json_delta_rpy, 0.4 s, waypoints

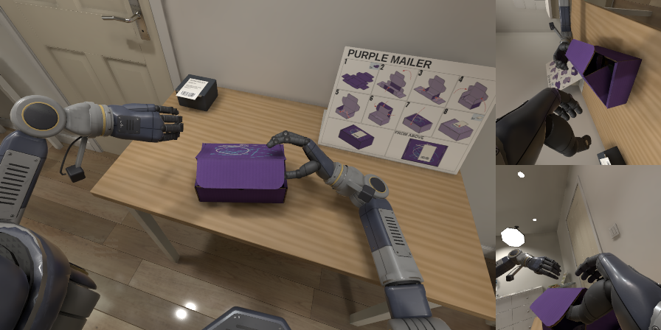R 474 29 941, -25 95 -18, 65 30 70, 56, tips 15 11 125, 21 82 126, 4 82 126, -13 83 122, -27 85 109. L 484 304 978, 78 3 -63, -2 100 2, 42, tips 15 -18 125, 21 -75 125, 4 -75 125, -12 -76 122, -27 -78 110. Base. Head 12 52. Camera 106 17 1384, 60 13 -79, 21 -98 0

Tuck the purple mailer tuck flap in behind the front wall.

{"right": {"position": {"x": 31.4, "y": 5.1, "z": 40.2}, "rotation": {"roll": -3.2, "pitch": 16.7, "yaw": -0.7}, "thumb": {"thumb_x": 0.2, "thumb_y": 0.1, "thumb_z": 0.4}, "middle": {"middle_x": 0.0, "middle_y": -0.2, "middle_z": -0.8}, "ring": {"ring_x": 0.0, "ring_y": 0.6, "ring_z": 0.0}, "little": {"little_x": 0.4, "little_y": 0.7, "little_z": 0.9}}, "left": {"grip": 0.44, "thumb": {"thumb_x": 0.2, "thumb_y": 0.2, "thumb_z": -0.7}, "index": {"index_x": 0.0, "index_y": -0.2, "index_z": 0.0}, "middle": {"middle_x": 0.0, "middle_y": -0.4, "middle_z": -0.2}, "ring": {"ring_x": 0.0, "ring_y": 0.2, "ring_z": 0.0}, "little": {"little_x": -0.1, "little_y": 0.1, "little_z": 0.0}}, "base": {"forward": -0.1, "left": 0.0, "turn_left": 0.0}}
